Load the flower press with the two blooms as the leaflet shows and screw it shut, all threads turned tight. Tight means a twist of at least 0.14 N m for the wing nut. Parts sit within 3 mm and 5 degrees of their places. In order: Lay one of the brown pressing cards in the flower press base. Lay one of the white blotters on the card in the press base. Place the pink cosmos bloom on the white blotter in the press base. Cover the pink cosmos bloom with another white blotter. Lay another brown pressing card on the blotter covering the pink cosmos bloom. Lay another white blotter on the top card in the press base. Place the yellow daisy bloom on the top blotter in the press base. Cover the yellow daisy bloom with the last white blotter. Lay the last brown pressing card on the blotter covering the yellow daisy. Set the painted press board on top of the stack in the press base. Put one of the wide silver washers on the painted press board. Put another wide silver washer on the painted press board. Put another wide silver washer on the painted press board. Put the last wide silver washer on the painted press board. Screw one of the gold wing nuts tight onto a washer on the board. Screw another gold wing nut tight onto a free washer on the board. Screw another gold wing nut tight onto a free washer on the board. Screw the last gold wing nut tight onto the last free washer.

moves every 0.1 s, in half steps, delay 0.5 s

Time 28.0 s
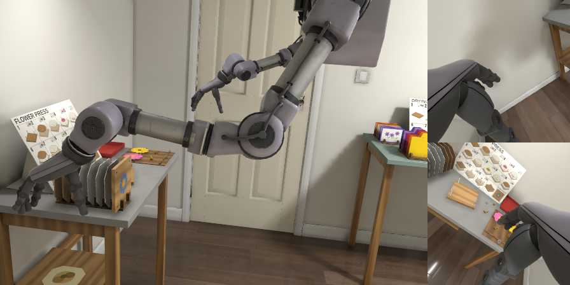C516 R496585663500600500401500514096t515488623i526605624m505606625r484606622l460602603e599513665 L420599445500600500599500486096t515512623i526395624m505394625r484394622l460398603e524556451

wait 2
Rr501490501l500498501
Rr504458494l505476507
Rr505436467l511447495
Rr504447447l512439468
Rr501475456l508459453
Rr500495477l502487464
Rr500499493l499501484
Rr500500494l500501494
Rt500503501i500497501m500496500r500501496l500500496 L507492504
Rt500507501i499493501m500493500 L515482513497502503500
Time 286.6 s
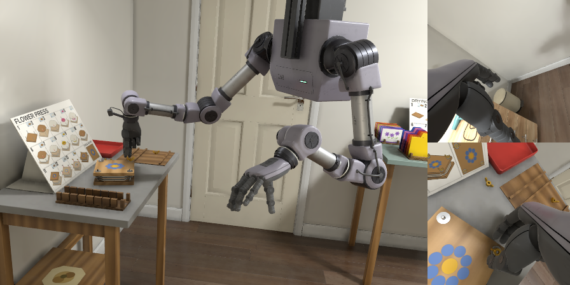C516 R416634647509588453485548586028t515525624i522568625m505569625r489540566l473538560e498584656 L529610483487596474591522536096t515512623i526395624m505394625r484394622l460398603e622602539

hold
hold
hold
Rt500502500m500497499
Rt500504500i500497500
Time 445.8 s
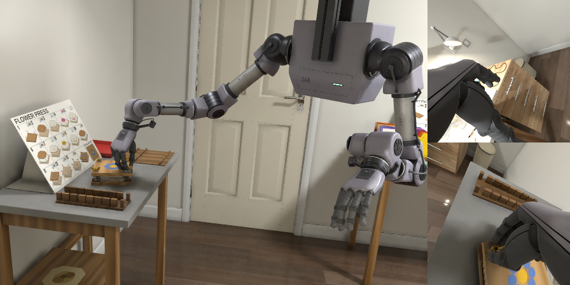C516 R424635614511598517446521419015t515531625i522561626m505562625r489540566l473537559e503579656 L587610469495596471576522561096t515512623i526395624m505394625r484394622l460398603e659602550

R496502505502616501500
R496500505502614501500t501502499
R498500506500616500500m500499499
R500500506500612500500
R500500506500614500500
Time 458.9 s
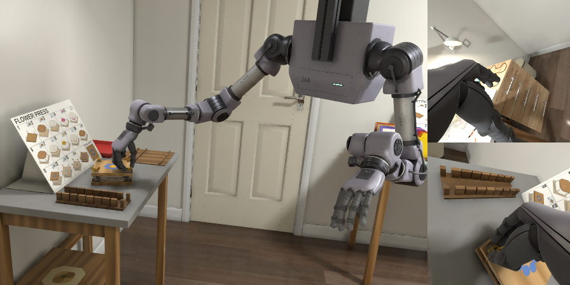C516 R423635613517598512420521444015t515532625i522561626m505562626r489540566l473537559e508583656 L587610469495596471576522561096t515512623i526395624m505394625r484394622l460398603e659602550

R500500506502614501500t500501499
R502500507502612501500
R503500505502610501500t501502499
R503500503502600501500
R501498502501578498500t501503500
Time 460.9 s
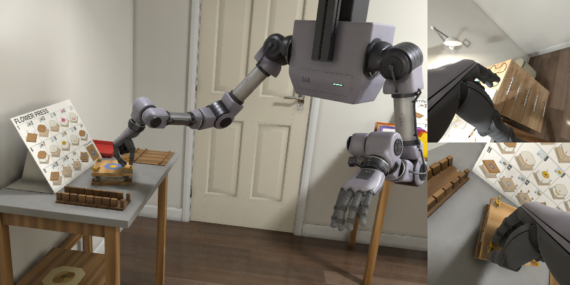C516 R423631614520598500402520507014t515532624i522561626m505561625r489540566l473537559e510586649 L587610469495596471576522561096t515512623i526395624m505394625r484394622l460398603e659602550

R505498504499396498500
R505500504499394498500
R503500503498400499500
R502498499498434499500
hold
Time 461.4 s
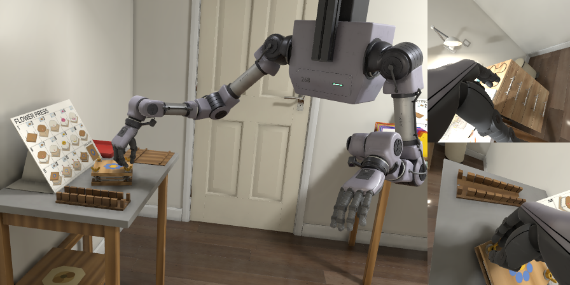C516 R424631614512598517439521423014t515532624i522561626m505561625r489540566l473537559e505579659 L587610469495596471576522561096t515512623i526395624m505394625r484394622l460398603e659602550

R501502502502496499500
hold
R500500500500500500500
R500500500
hold
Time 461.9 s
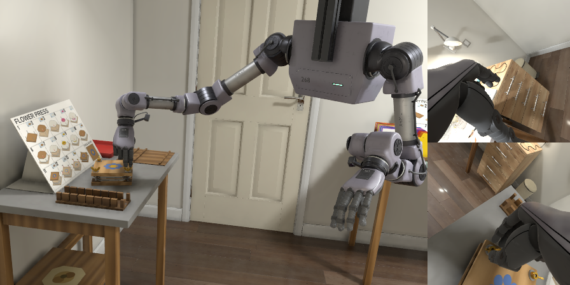C516 R424631614496598519516520403014t515532624i522561626m505561625r489540566l473537559e496573649 L587610469495596471576522561096t515512623i526395624m505394625r484394622l460398603e659602550

R498502499500502500500
R498512499500510500500
R498522499500524500500
R501522498500550500500
R497512497500574500500
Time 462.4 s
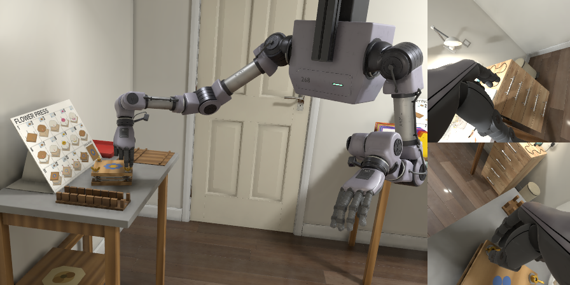C516 R424631615497598520518520404014t515532624i522561626m505561625r489540566l473537559e496573648 L587610469495596471576522561096t515512623i526395624m505394625r484394622l460398603e659602550

R496506499499592502500
R494502498499600502500
R494502498500602500500
R494502500500604500500m500499500
R493502502499608502500
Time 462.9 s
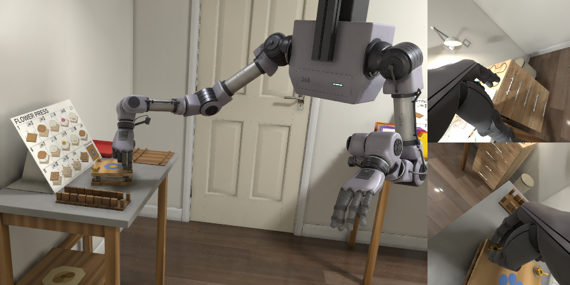C516 R424635614501598520500520402014t515532624i522561626m505562625r489540566l473537559e498575650 L587610469495596471576522561096t515512623i526395624m505394625r484394622l460398603e659602550

R495502503499610502500
R495500503500614500500m500499500
R495500505502614501500
R496500505502614501500m500498500
R498500506502614501500t500502500
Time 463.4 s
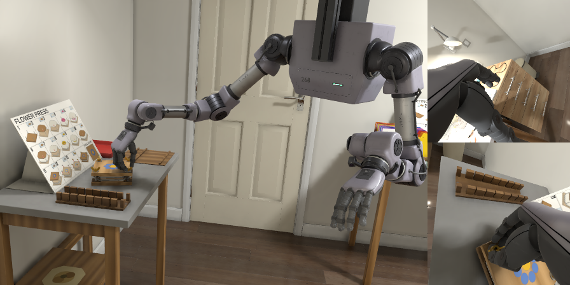C516 R423635613516598513425521437015t515532624i522561626m505562625r489540566l473537559e507582657 L587610469495596471576522561096t515512623i526395624m505394625r484394622l460398603e659602550

R498502506500614500500
R498502506501616498500t501502500
R501500504501614498500m500499499
R503500505502610499500
R503500505502598499500t502503499
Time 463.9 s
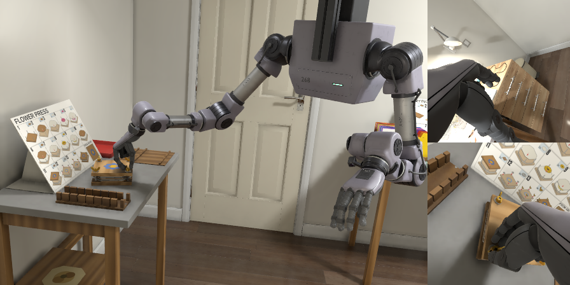C516 R422635614519598494406520529015t515531624i522561626m505562626r489540566l473537559e511588645 L587610469495596471576522561096t515512623i526395624m505394625r484394622l460398603e659602550

R503498503501576498500
R500490500500516500500t502503499
R497482497500452500500t502503499m500501500
R499480498501410498500
R499484496501394498500t499500500
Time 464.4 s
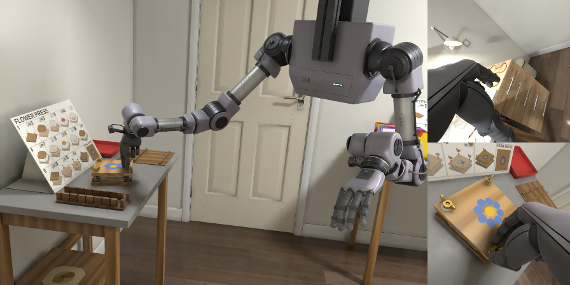C516 R422636615505598481475520595015t514531625i522561626m505561625r489540566l473537559e504583627 L587610469495596471576522561096t515512623i526395624m505394625r484394622l460398603e659602550

R498490493500386500500t499498501
R500496494498384499500
R502500494498386499500
R502500494498386499500
R502500492498386499500
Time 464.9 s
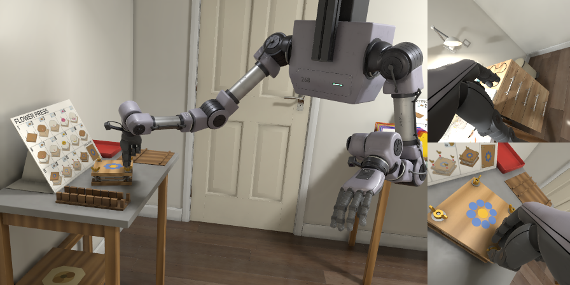C516 R422633615505598481473520594012t516534624i522561626m505561625r489540566l473537559e504583628 L587610469495596471576522561096t515512623i526395624m505394625r484394622l460398603e659602550

R504500495498388499500
R505500495498386499500
R507500498498390499500
R506500500498392499500
R504500499499394498500
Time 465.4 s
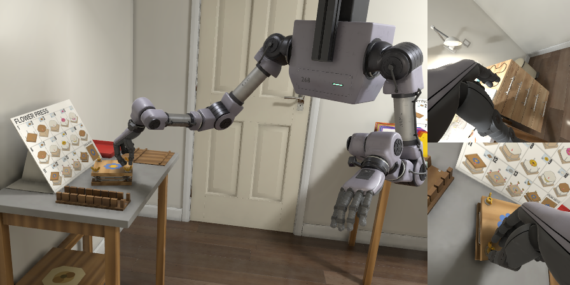C516 R422631614519598495406520526014t515532625i522561626m505562625r489540566l473537559e510587646 L587610469495596471576522561096t515512623i526395624m505394625r484394622l460398603e659602550

R504498501499396498500
R504498501499396498500
R505500504498394499500
R503500503498400499500
R504500501498436499500
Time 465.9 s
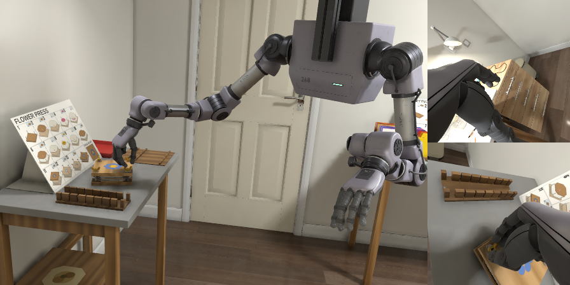C516 R424631614515598514426520436014t515532625i522561626m505562625r489540566l473537559e507581659 L587610469495596471576522561096t515512623i526395624m505394625r484394622l460398603e659602550

hold
R501500502501496498500
hold
hold
R498514499502510501500
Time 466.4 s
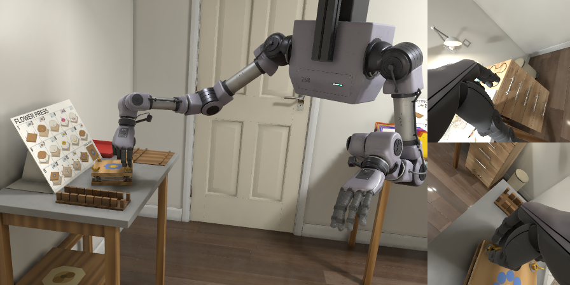C516 R424631615498598520507520402014t515532625i522561626m505562625r489540566l473537559e497574651 L587610469495596471576522561096t515512623i526395624m505394625r484394622l460398603e659602550

R499526498502524501500
R497524495502550501500
R495514496499574502500
R494506498499592502500
R496502499499600502500
